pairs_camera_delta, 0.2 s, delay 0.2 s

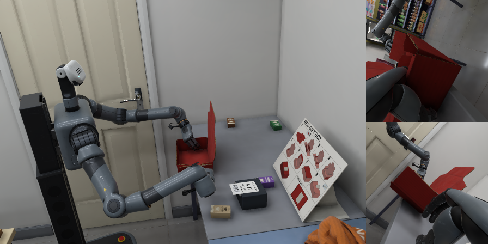R 104 285 1513, 19 59 78, -3 -79 61, 34, tips 16 22 123, 26 72 125, 6 72 124, -15 72 121. L 68 148 1925, 58 76 29, 5 -39 92, 4, tips 16 -28 124, 24 -49 124, 6 -49 125, -13 -51 121. Base. Camera 1770, -8 -90 -43

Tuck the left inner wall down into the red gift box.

R: position x=+1 y=+1 z=+0 grip=+1 thumb thumb_x=+0 thumb_y=+0 thumb_z=+0 index index_x=+0 index_y=+0 index_z=+0 middle middle_x=+0 middle_y=+0 middle_z=+0 ring ring_x=+0 ring_y=+0 ring_z=+0 | L: position x=+2 y=+11 z=+6 rotation rx=+0.2 ry=+1.6 rz=-3.6 grip=-4 thumb thumb_x=+0 thumb_y=-13 thumb_z=-3 index index_x=-1 index_y=+8 index_z=-3 middle middle_x=+0 middle_y=+4 middle_z=-2 ring ring_x=+0 ring_y=+1 ring_z=+0 | base forward=+0 left=+0 turn_left=+0.0
